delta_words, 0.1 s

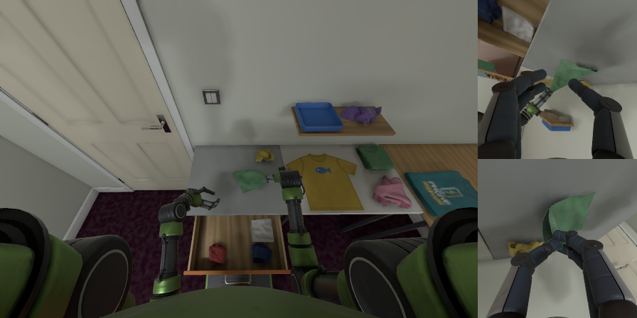R 164 768 416, -45 81 38, -85 -25 -46, 0, tips 0 -1 144, 12 2 146, -12 5 146. L -123 756 296, 69 67 27, -46 13 88, 34, tips 0 26 146, 12 -25 147, -12 -25 147. Base. Head 0 55. Camera 1693, 0 82 57, 100 0 0

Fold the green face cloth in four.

R right 21 down 20 near 1 ccw 1 tipright 1t500527482i500478487m500477487 L right 0t500500500i500500501m500500500 B500500500
